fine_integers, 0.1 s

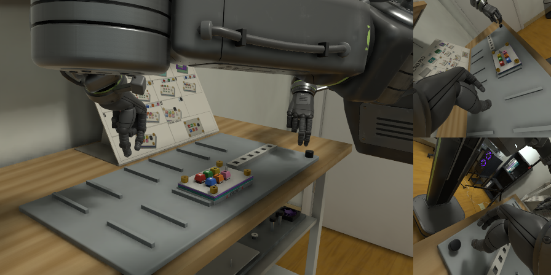R 328 -232 69, 1 0 -100, -39 92 0, 30, tips 13 18 104, 20 60 105, 5 61 105, -8 33 55, -18 33 50. L 447 242 139, 0 0 -100, -32 95 0, 11, tips 12 -23 104, 12 -56 105, 6 -36 62, -8 -33 56, -18 -33 50. Base. Camera -41 673 361, 58 -76 -30, -79 -61 3
32815,-23166,6942,-6302,30710,-15,2952,1272,1823,10420,1971,6008,10542,518,6061,10545,-815,3330,5526,-1821,3302,5042,44655,24189,13937,-5117,30990,-15,1083,1232,-2259,10402,1244,-5605,10530,567,-3599,6219,-825,-3349,5568,-1813,-3307,5017,0,0,0

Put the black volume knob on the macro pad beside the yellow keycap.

32237,-26738,5420,-4514,31045,-209,2976,1294,1803,10459,1968,6013,10585,515,6075,10555,-818,3330,5529,-1765,3263,4998,44669,24199,13935,-5118,30992,-2,1092,1241,-2237,10405,1231,-5576,10527,562,-3608,6239,-826,-3348,5573,-1798,-3316,5020,-3,0,0
